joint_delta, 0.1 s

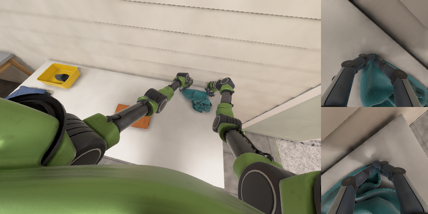R joints 10 39 48 39 -64 96, 758 -281 820, 20 -9 -98, -51 -86 -3, 1, tips 0 -6 146, 12 4 147, -12 20 147. L joints -22 50 27 24 -38 126, 755 -54 820, 20 10 -97, 54 -84 3, 7, tips 0 6 147, 12 -8 148, -12 -27 146. Torso joints 623. Base. Camera 97 14 1611, 47 11 -88, 22 -97 0

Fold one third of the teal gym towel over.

R501501494503504496499t500505499i500497499m500495500 L500500492506507496493t500489494i500510495m500508498 B500500500
